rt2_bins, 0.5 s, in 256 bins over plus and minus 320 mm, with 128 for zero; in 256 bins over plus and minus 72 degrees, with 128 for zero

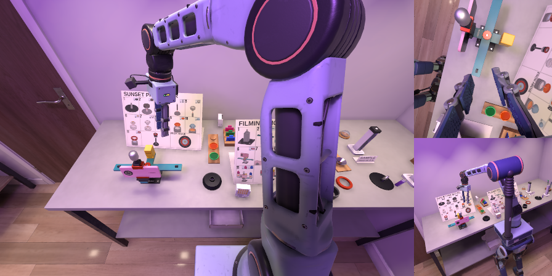R 443 298 296, -8 15 -99, 85 53 1, 37. Base. Head 0 46. Camera 1 135 695, 70 0 -72, 0 -100 0

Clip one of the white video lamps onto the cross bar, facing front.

0 163 84 123 131 126 58 187 128 128 128 128 128
